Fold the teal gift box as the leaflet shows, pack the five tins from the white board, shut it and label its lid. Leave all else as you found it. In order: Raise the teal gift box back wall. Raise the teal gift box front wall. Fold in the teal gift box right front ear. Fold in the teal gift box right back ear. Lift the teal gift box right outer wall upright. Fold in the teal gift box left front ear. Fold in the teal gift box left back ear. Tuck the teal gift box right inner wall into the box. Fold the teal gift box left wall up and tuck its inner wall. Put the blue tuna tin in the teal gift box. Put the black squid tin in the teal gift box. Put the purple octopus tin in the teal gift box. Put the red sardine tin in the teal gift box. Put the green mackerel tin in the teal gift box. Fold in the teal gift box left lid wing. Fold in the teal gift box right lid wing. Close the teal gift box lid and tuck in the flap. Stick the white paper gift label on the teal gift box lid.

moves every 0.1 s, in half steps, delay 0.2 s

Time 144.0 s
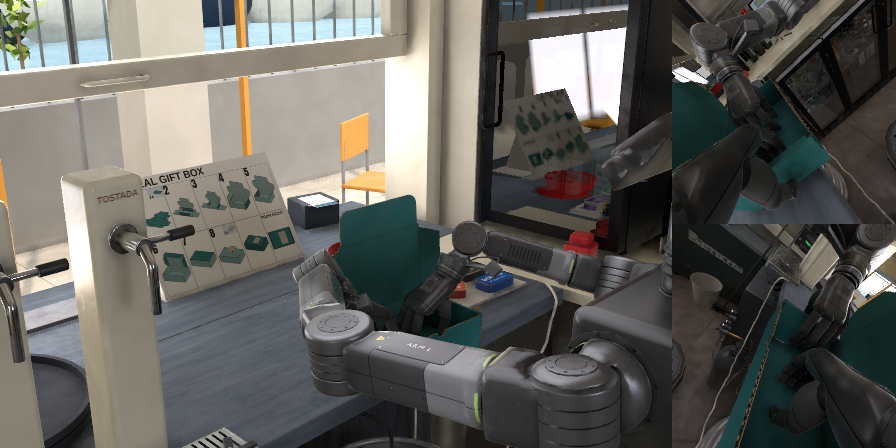C518 R539678599500600500412500452034t515522624i521571625m504571625r487572622l472573609e630644589 L511674578503600502420503441037t515474624i521421625m504421625r487420622l472424609e496625489

Rm501500500 Lm500504499r500501500l500502500
R500498500500500500500 Li500504500r500501500
R500498500 Lm500502500r500501500
Lm500502500r500501500l500501500
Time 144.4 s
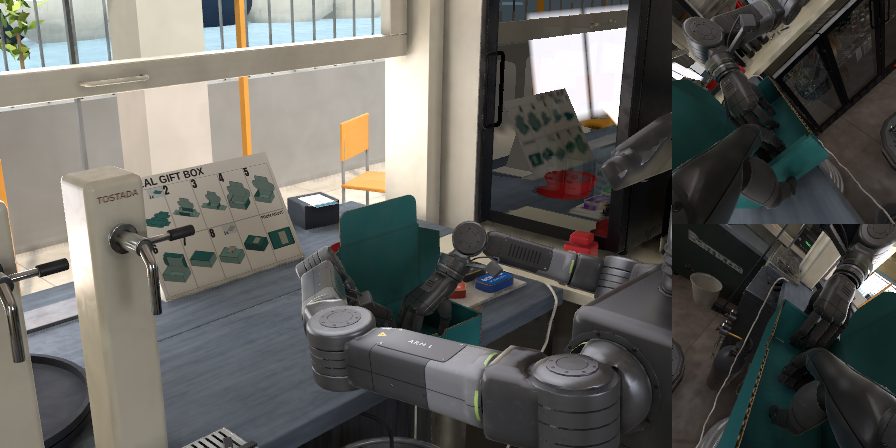C518 R539678599500600500412500452034t515522624i521571625m504571625r487572622l472573609e630644589 L510674578501600501420501441032t516471623i521423625m504424625r487421622l472426609e496624489

Rt501501500i500501500 Lt500497500i500503500r500502500
Rt501502500m499500500 Lt500495499i500503500m500502500l500501500
R503502494 Lt500493499i500504500
R506512497503500497500i501501500 L501500496t501492498i500505499m500503500r500502499l500501500
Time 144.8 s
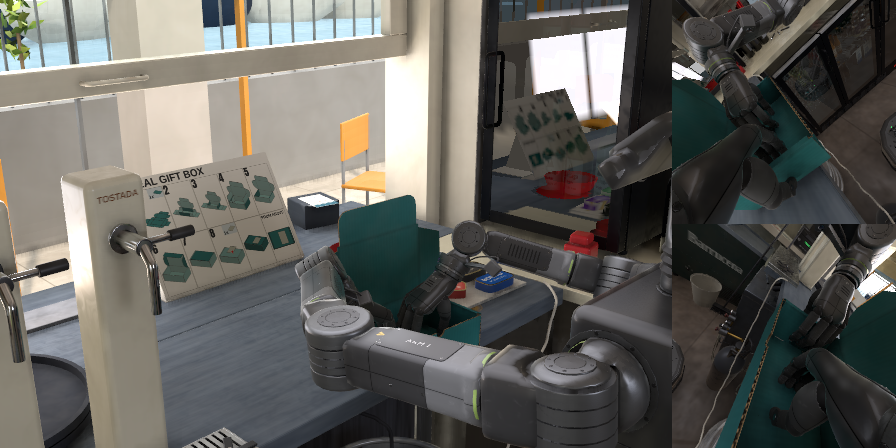C518 R538678599500600500412500452034t514521624i520570625m505571625r487572622l472573609e630644589 L510674578501600501420501441031t515471623i521425625m504425625r487423622l472427609e495624489

R508520500i501501500 L501500493t501491498i500506499m500503500l500502500
R508522500501500496500t501501500i501501500 L500498492499500501500t501490498i500507499m500504500r500502500
R507522498501500496500t501501500 L498498493t502489497m500504499
Lt502490497i500507499m500504499r500501500l500502500
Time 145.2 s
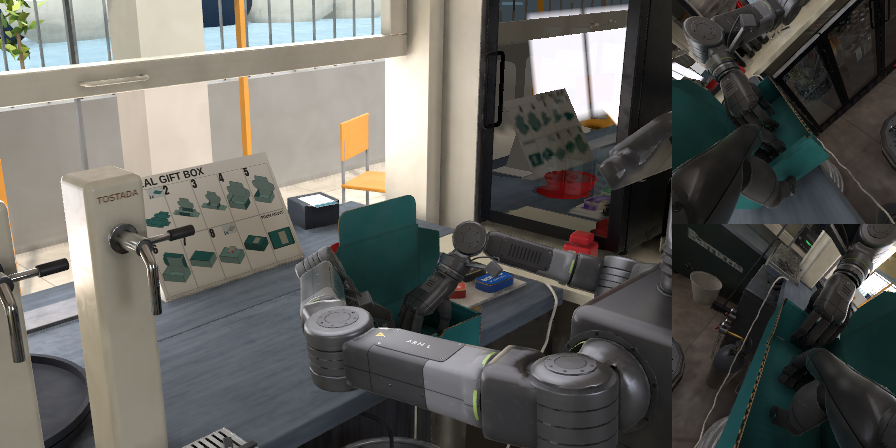C518 R539678599500600501412500452033t514523624i521571625m504571625r487572622l472573609e630644589 L510674577501600501420501440026t515468623i521427625m504427625r487425621l472428609e495624488

R507522498t502501500 Lt502489497i500509499m500505499r500502500l500502500
L501496499t502488496i500509498r500502500
Rm501500500 L504494498t502487496i500510498m500505499r500502500l501501500
Rt502500501 L503492497503500497500t503485495i500511497m500506498r500502500l501502500
L501492499507500493500t503484494r500503500
